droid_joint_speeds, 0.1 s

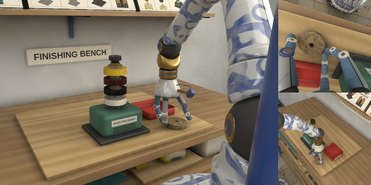R joints 31 32 19 105 -14 46 -83, 496 -129 39, -1 0 -100, 20 98 0, 57, tips 0 -89 144, 8 5 147, -8 5 147. Torso joints 461. Base. Camera -166 352 393, 83 -47 -30, -49 -87 2

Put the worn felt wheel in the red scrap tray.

[0.00, 0.05, -0.02, 0.01, -0.02, -0.06, 0.00, 0.61, 0.000, 0.000, 0.000, 0.000, 0.000, 0.000, 0.000, 0.000, 0.000, 0.000, 0.000, 0.000, 0.00]
